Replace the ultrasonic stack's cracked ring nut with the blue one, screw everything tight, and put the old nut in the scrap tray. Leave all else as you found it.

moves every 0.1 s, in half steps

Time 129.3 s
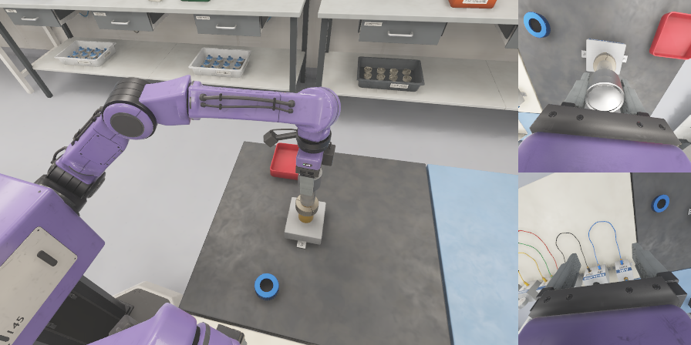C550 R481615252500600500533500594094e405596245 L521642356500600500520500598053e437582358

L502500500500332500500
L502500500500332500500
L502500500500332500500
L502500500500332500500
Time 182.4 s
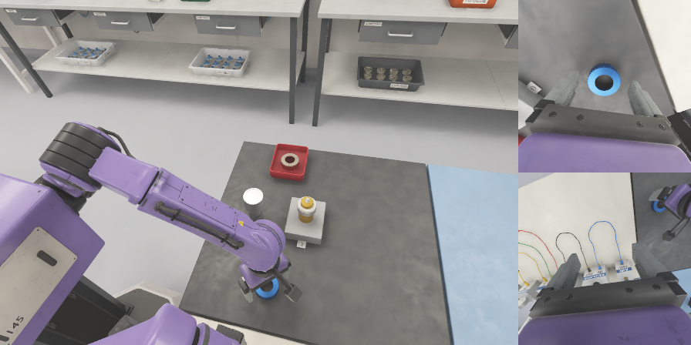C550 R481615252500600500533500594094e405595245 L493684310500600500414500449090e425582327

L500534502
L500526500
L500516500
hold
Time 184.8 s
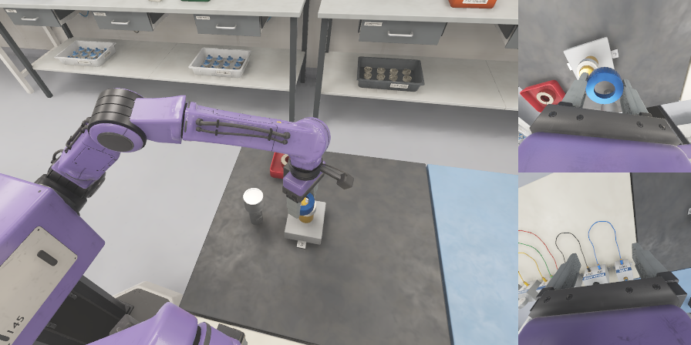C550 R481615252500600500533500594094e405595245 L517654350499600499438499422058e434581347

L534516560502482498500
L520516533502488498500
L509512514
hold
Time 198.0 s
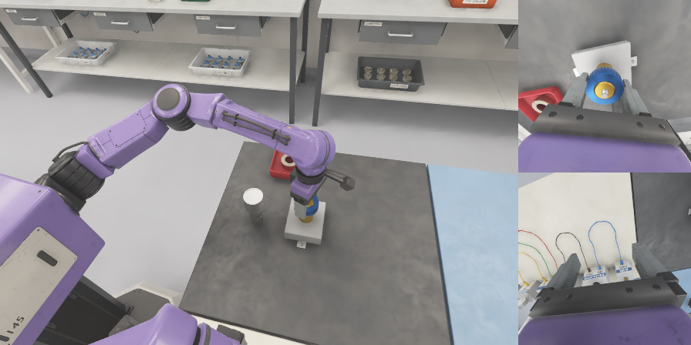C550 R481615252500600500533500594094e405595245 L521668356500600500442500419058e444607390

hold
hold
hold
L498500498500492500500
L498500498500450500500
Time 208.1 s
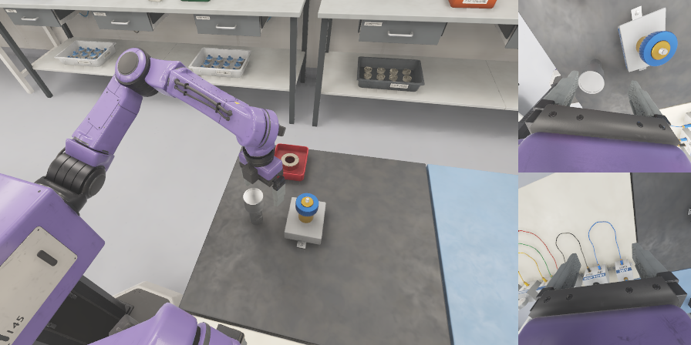C550 R481615252500600500533500594094e405595245 L491654359501600500578499437090e423593406

L438512505499430504500
hold
hold
L494502501
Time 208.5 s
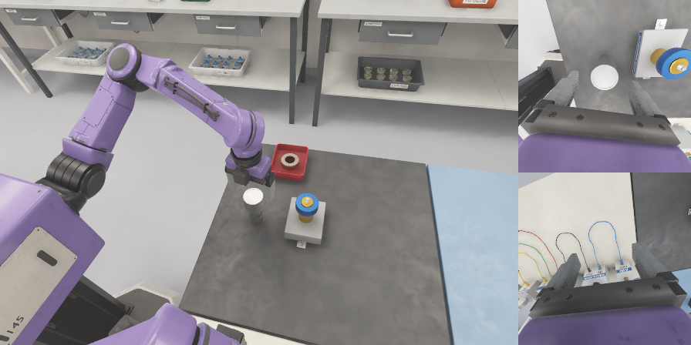C550 R481615252500600500533500594094e405595245 L485656360500600500590500457090e418591409

hold
L498500500500500500500
L498500500
hold
hold
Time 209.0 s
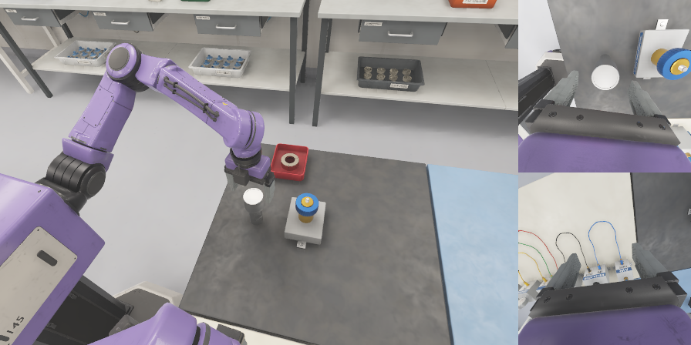C550 R481615252500600500533500594094e405595245 L485656360500600500590500457090e418591409

L500516500500476500500e502502500
L500532500500452500500
L500544500500430500500
L500544500500426500500
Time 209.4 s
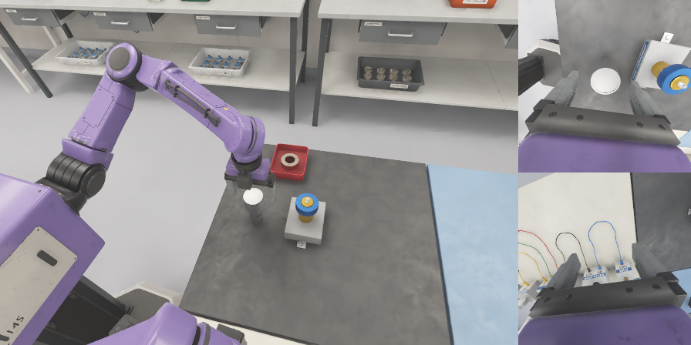C550 R481615252500600500533500594094e405595244 L485660360500600500598500480090e418590408

L500532500500444500500
hold
L500508500500486500500
hold
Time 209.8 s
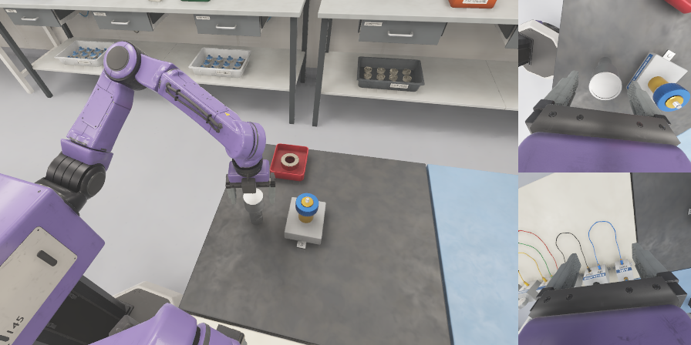C550 R481615252500600500533500594094e405595244 L485663360500600500600500499090e418588406

L500500500
hold
L500502500500494500490
L500518500500462500500e502494492
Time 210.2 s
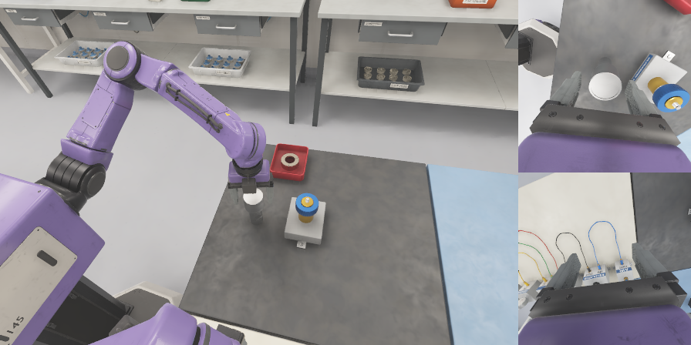C550 R481615252500600500533500594094e405595244 L485664360500600500600500501080e418588406

L500536500500424500500e504482480
L500544500500392500500e505470466
L500542500500384500492e505464458
L500528500500410500500e503472466
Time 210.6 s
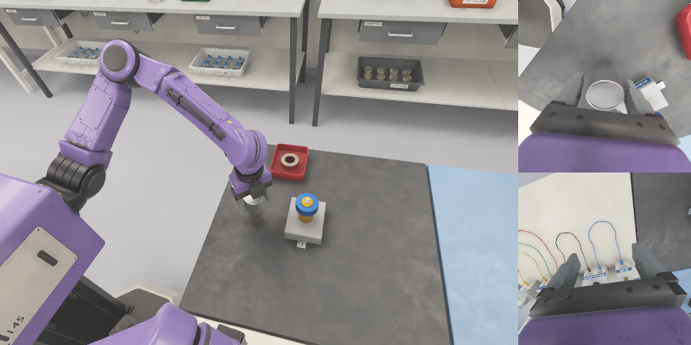C550 R481615252500600500533500594094e405595245 L485670360500600500586500550072e419585402

hold
L500506502
L500502502500492500460
L500500500500498500460
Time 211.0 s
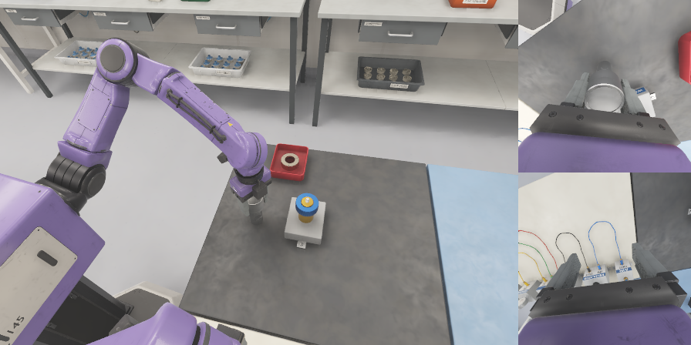C550 R481615252500600500533500594094e405596245 L485671360500600500577500563054e419583400

L498500500500500500490
L498500500500500500490
L498498500500500498490
L498486500
L500470500500500500500
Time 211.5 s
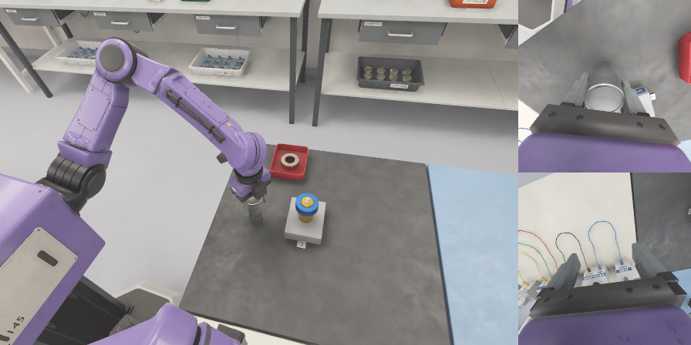C550 R481615252500600500533500594094e405596245 L485671360500600500577500564054e419582400

L500456498
L500450498
L498458498
hold
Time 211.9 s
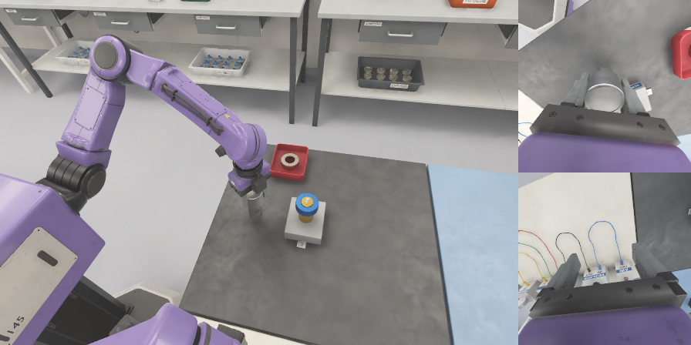C550 R481615252500600500533500594094e405596245 L485664360500600500577500564054e417580399

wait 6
L498496500
hold
hold
L509474498500472500500
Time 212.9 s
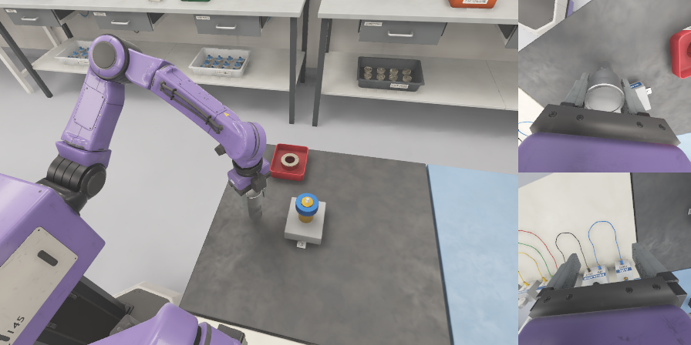C550 R481615252500600500533500594094e405596245 L485664360500600500577500564054e416580399

L519452498500442500500e497472465
L529434496500402500500e496456440
L534428495500374500500e496450422
L538428494502356500500e499450406
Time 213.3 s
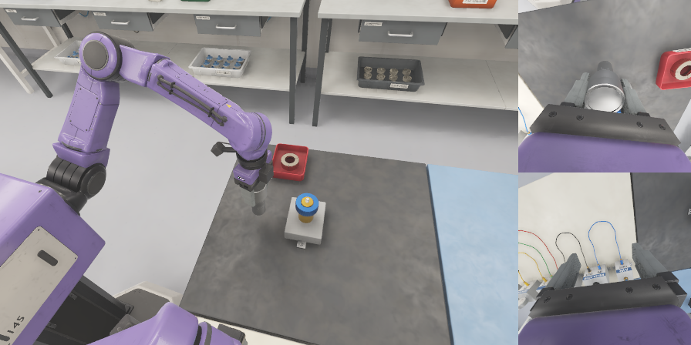C550 R481615252500600500533500594094e405595245 L489656360499600499545501589054e416575392

L542428492502348498500e503456398
L549430492502346498500
L553434493500344498500
L555438491500344498500
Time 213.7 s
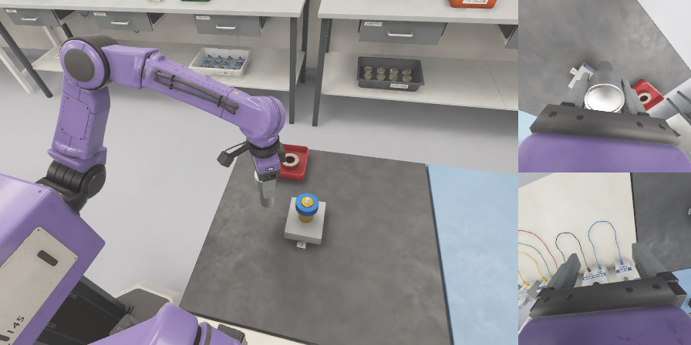C550 R481615252500600500533500594094e405595245 L496646359499600500466500594054e417569376

L559442492500344498500
L563446491500344498500e540514416
L566450489500344498500e548526428
L570458490500344498500
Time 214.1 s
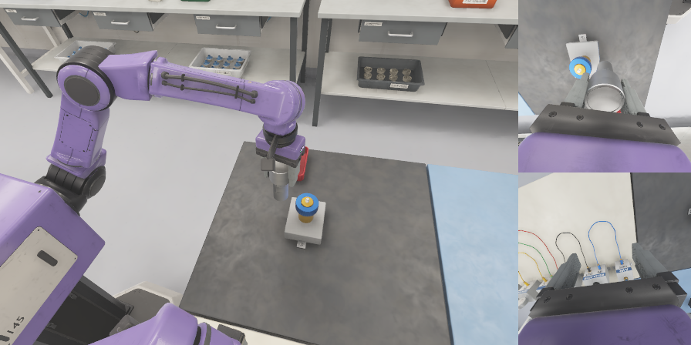C550 R481615252500600500533500594094e405595245 L505638358499600500407500538054e423570362

L571468490500344498500
L573482491502344498500
L570496490502350500500
L553508491500376500500
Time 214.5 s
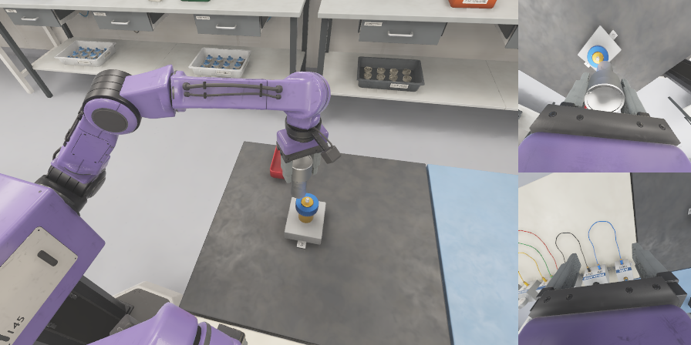C550 R481615252500600500533500594094e405596245 L516635356499600500410499457054e433578355

L532514494500410498500
L515512497500448498500
hold
hold
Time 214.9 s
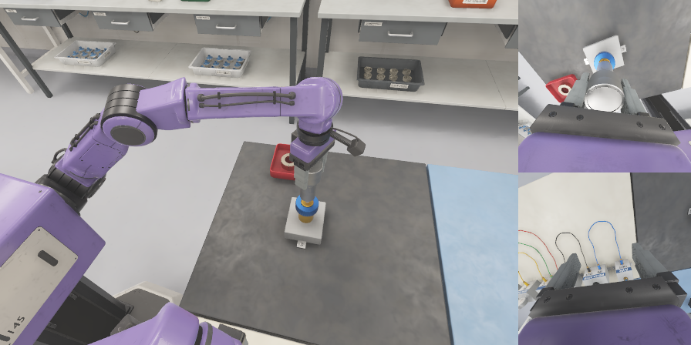C550 R481615252500600500533500594094e405596245 L521637356500600500433500426054e437583353

hold
hold
hold
L498506500
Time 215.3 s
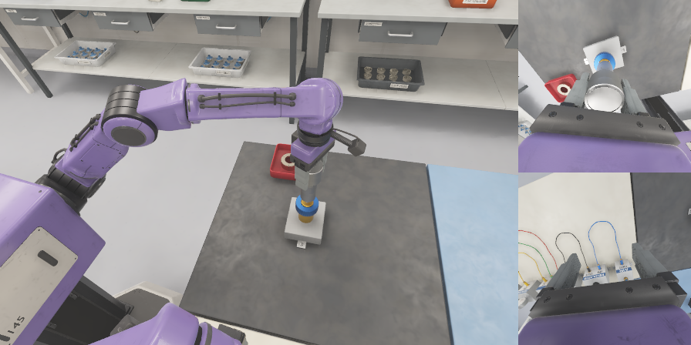C550 R481615252500600500533500594094e405596245 L521637356500600500434500425054e437583353

L498518500
L498522500
L500520500
L498516502
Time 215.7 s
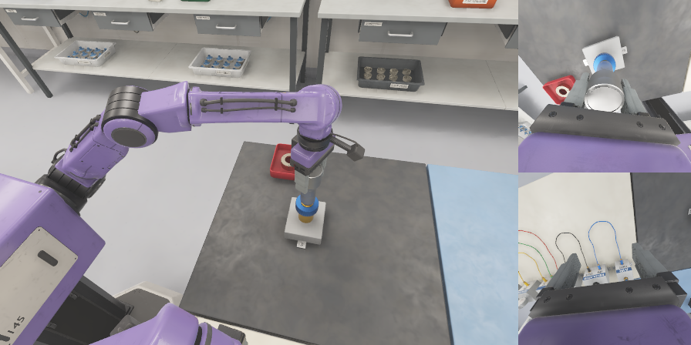C550 R481615252500600500533500594094e405596245 L521641356500600500434500425054e437583352

L498512500
hold
L500504500500498500500
hold
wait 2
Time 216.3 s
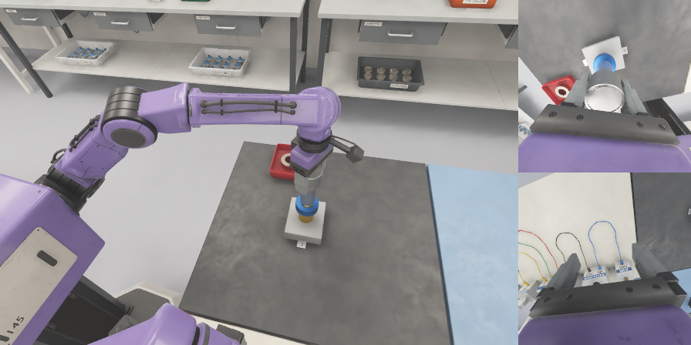C550 R481615252500600500533500594094e405596245 L521642356500600500434500425054e437583352

L498504500500550500500
L498504500500600500500
L498504500500642500500
L498504500500660500500
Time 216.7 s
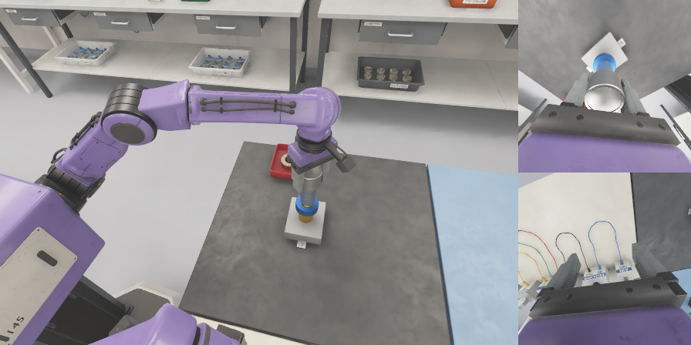C550 R481615252500600500533500594094e405596245 L521642356500600500407500464054e437583354

L498502500500668500500
L498502500500670500500
L498502500500670500500
L498502500500670500500
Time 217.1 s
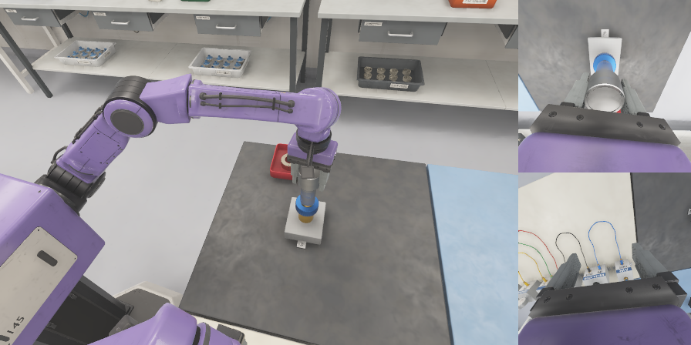C550 R481615252500600500533500594094e405596245 L521642356500600500414500550054e437582359

L498502500500670502500
L498502500500670502500
L498502500500670502500
L498502500500670502500
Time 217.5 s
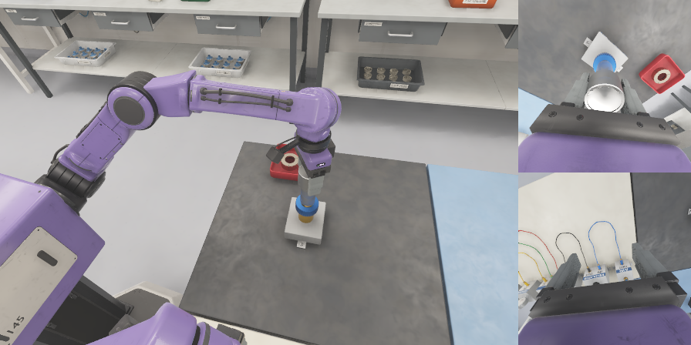C550 R481615252500600500533500594094e405596245 L521642356501600500486500599054e437583365

L498502500500670502500
L498500500500670500500
L498500500500670500500e509518543
L498500500500670500500
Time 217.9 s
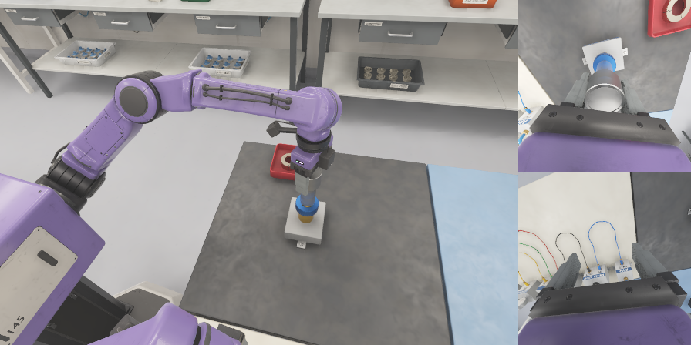C550 R481615252500600500533500594094e405596245 L521642356500600500569500572054e438585370

L498500500500670500500
L498500498500670500500
L498500498500670500500
L498500498500670500500
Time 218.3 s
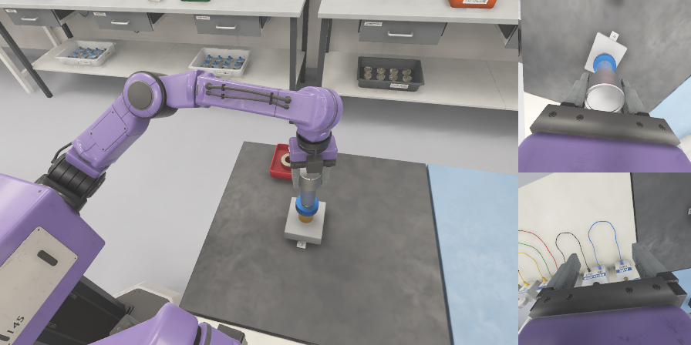C550 R481615252500600500533500594094e405595245 L521642356500600500600500491054e439588376

L498500498500670500500e510530533
L498500498500670500500
L498498500500668500500
L498498500500668500500
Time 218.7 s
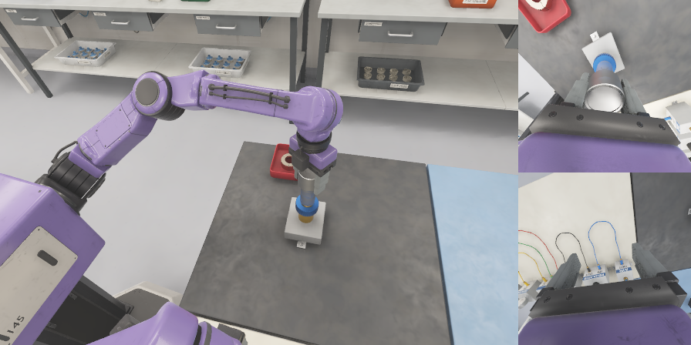C550 R481615252500600500533500594094e405595245 L521642356500600500555500416054e441592380

L498498500500668500500
L498498500500670500500
L498498500500670500500
L498498500500662500500
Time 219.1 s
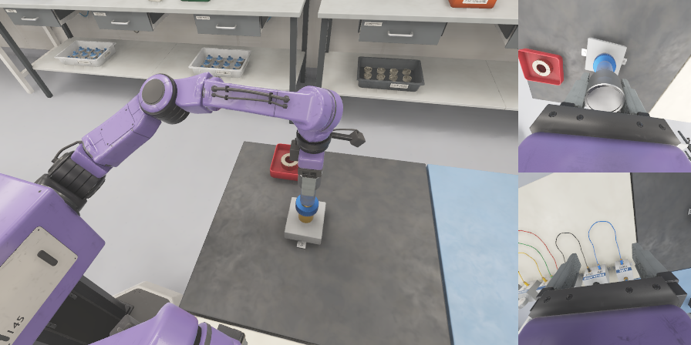C550 R481615252500600500533500594094e405595244 L521642356500600500468500405054e442596383

L498498500500620500500e507526514
hold
L498498500500530500500
hold
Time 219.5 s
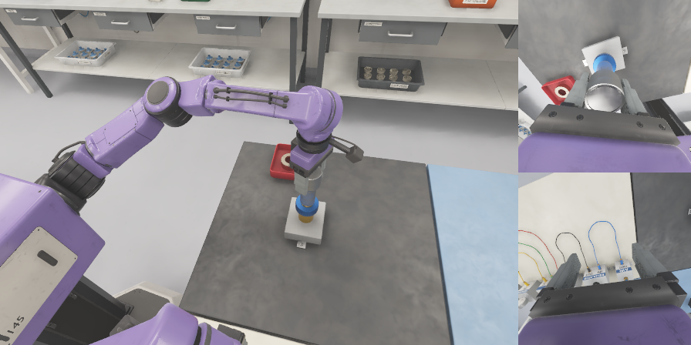C550 R481615252500600500533500594094e405595245 L521642356500600500433500425054e443600385

hold
hold
L498500500500500500512
hold
